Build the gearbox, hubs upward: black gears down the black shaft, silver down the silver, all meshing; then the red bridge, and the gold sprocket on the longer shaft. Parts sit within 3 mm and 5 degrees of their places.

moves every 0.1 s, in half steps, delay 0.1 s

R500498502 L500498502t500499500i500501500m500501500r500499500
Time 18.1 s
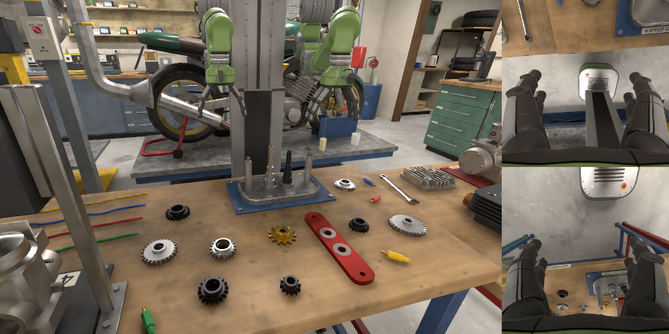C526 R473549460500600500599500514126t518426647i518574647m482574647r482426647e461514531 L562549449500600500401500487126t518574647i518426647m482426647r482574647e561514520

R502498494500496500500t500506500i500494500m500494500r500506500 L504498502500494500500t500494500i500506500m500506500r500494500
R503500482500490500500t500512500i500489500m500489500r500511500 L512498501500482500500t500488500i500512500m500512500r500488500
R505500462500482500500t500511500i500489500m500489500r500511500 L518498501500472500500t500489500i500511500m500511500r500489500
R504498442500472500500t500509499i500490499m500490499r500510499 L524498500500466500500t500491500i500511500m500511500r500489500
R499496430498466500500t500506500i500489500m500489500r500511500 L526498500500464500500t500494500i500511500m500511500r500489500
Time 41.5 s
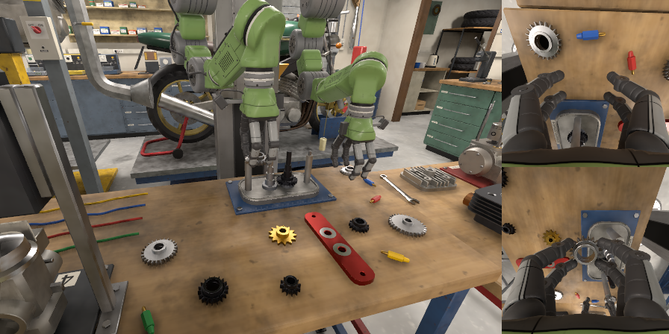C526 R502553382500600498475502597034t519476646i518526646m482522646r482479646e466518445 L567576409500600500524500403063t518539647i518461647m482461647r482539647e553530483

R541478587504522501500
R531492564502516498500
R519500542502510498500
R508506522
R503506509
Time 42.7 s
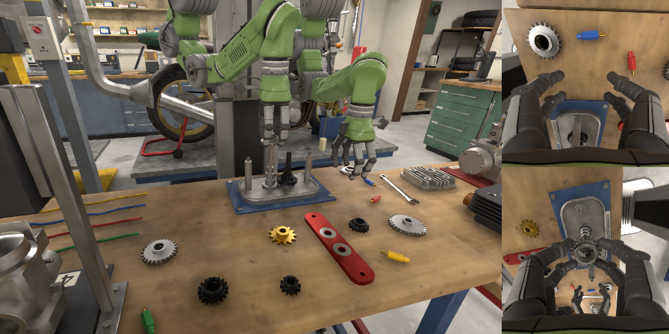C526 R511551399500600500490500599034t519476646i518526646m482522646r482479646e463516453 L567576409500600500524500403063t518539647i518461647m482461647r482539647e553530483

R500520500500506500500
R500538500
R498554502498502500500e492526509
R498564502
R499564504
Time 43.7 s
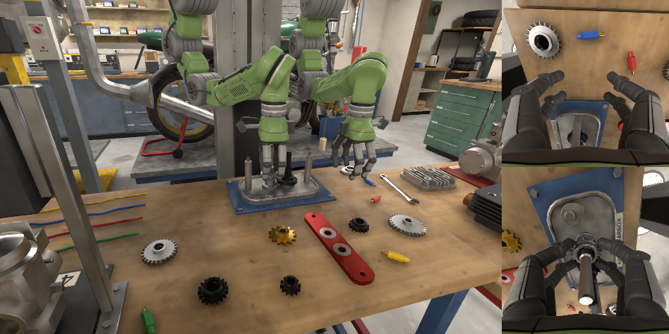C526 R511574399500600500493500600034t519476646i518526646m482522646r482479646e461529455 L567576409500600500524500403063t518539647i518461647m482461647r482539647e553530483

R498518502
R500514502
R500508502
hold
hold
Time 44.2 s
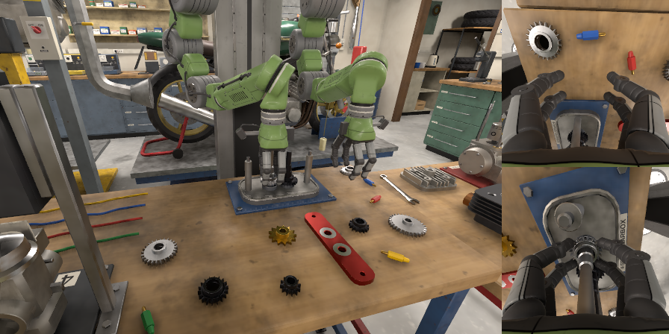C526 R511578399500600500493500600034t519476646i518526646m482522646r482479646e461531456 L567576409500600500524500403063t518539647i518461647m482461647r482539647e553530483

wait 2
R500500502t500506498i500492498m500493498r500506498
Rt500499500i500499500m500499500r500501500
Ri500501500m500501500r500499500
Rt500499500i500502500m500502500r500499500
Rt500498500i500502500m500502500r500498500
Rt500497500i500502500m500503500r500497500
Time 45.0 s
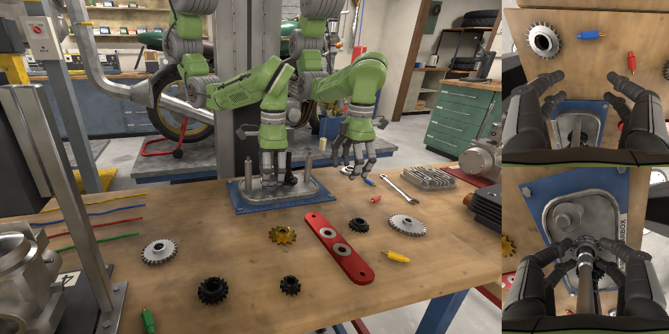C526 R511578399500600500493500600039t519474646i518528646m482524646r482477646e461532456 L567576409500600500524500403063t518539647i518461647m482461647r482539647e553530483

Rt500494500i500506500m500508500r500491500
R498500502t499495500i500504500
hold
hold
Rt500499500
Rr500499500
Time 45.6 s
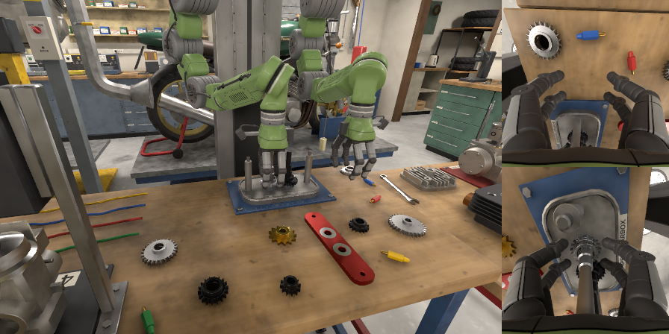C526 R511578399500600500493500600050t518467646i518532646m482533646r482467646e461532456 L567576409500600500524500403063t518539647i518461647m482461647r482539647e553530483

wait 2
R500486502
R500470502i500499500r500501500
R500446502t500504499i500494499m500494499r500506499
R498424500t500500501i500499500m500500501r500500501
R498408498t500500501i500501501m500501501r500499501
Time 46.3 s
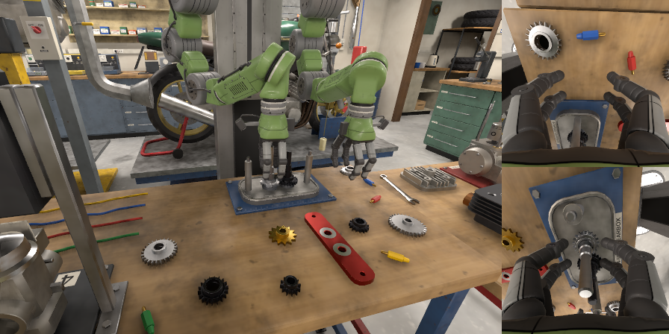C526 R511570399500600499493501600045t518469646i518530646m482530646r482470646e461529455 L567576409500600500524500403063t518539647i518461647m482461647r482539647e553530483

R495404493i500503501
R490418478502498500500r500499500
R483440460
R473468434500496502500
R466494415500494502500
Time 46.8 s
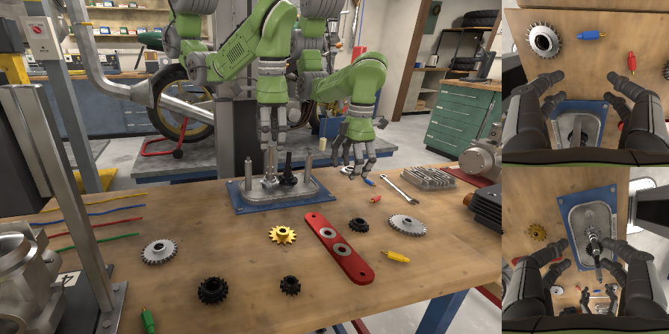C526 R508550392500600500492500600049t518468647i518532647m482532647r482468647e464514451 L567576409500600500524500403063t518539647i518461647m482461647r482539647e553530483

R464512408500494500500
R464524408498494500500
R464532408498494500500
R464536408498494500500
R463536410496494499500
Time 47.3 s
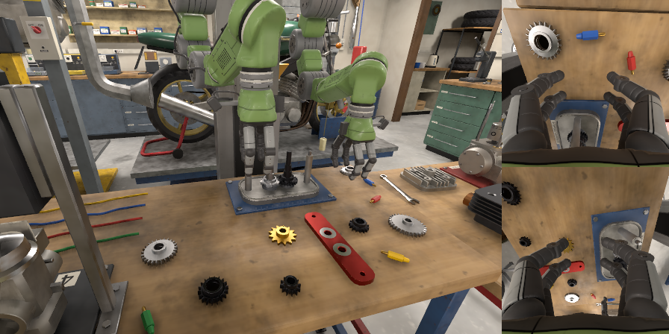C526 R498555368500600501486499599049t518468647i518532647m482532647r482468647e468514436 L567576409500600500524500403063t518539647i518461647m482461647r482539647e553530483

R463536410496494499500
R463536410496494499500
R465536411498494500500
R465536411498494502500
R465536411496494501500
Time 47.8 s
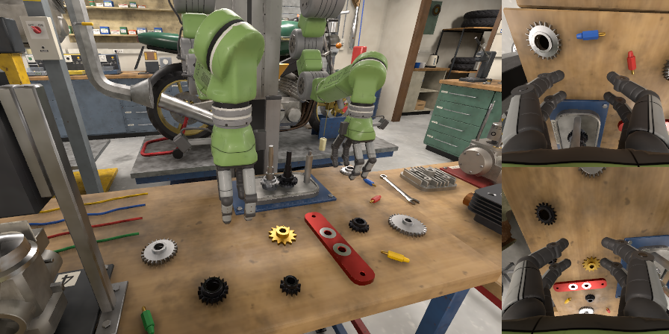C526 R489564343500600502480498598049t518468647i518532647m482532647r482468647e469515418 L567576409500600500524500403063t518539647i518461647m482461647r482539647e553530483

R466534415496494499500
R471530424
R479526446496498499500
R488522467496498499500
R494520487
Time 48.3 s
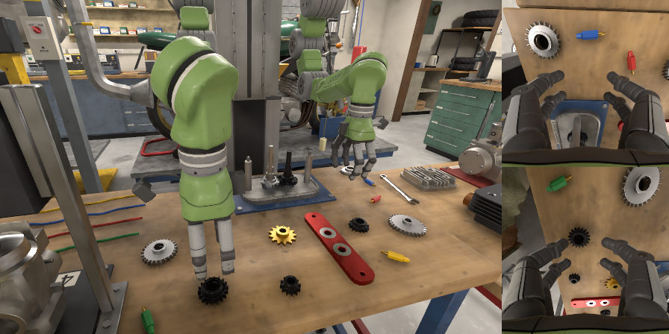C526 R481573324500600501476499597049t518468647i518532647m482532647r482468647e468511400 L566576409500600500524500403063t518539647i518461647m482461647r482539647e553530483

R500516498
R502510502
R502506502
hold
hold
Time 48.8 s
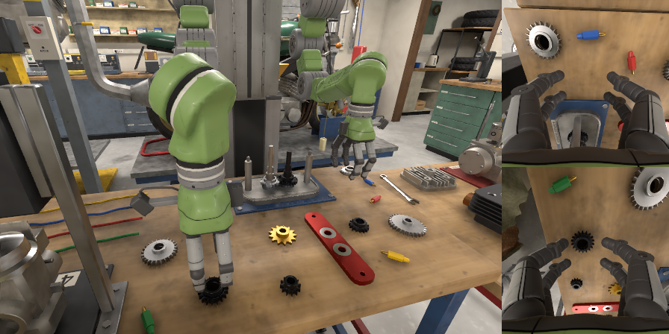C526 R481576323500600500476500597049t518468647i518532647m482532647r482468647e467511399 L567576409500600500524500403063t518539647i518461647m482461647r482539647e553530483

hold
hold
R500510500
R501524496500502500500
R503540494
R503548494498502500500
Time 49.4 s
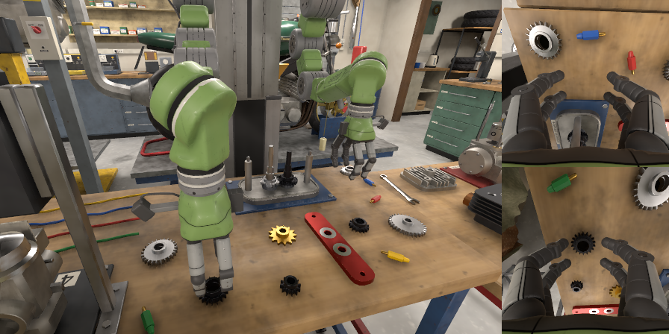C526 R481579322500600500477500597049t518468647i518532647m482532647r482468647e468512398 L567576409500600500524500403063t518539647i518461647m482461647r482539647e553530483

R500540500
R500524502
R500510502
R499504504500500500500
hold
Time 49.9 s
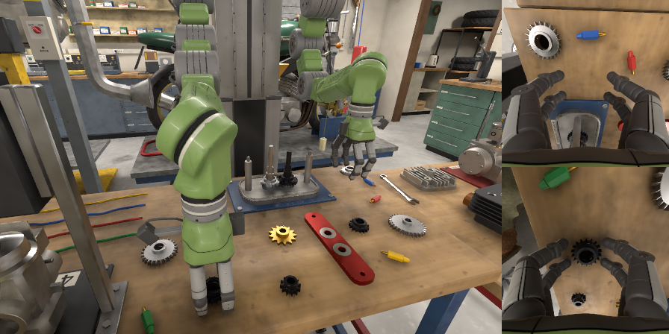C526 R482587321500600500478501597049t518468647i518533647m482533647r482468647e468513397 L567576409500600500524500403063t518539647i518461647m482461647r482539647e553530483

Rt500504500i500497500m500497500r500503500
Rt500506500i500495500m500495500r500505500
Rt500506500r500505500
Rt500506500i500495500m500495500r500505500
Rt500506500i500495500m500495500r500505500
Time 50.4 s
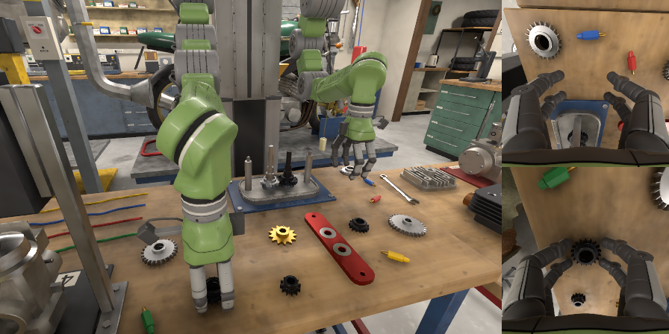C526 R482587321500600500478500597041t518473647i518530647m482529647r482471647e468513397 L567576409500600500524500403063t518539647i518461647m482461647r482539647e553530483

Rt500506500i500495500m500495500r500505500
Rt500501499i500495500m500499500r500505500
Ri500495500r500502500
Ri500495500r500500499
Ri500494500
hold
Ri500494500
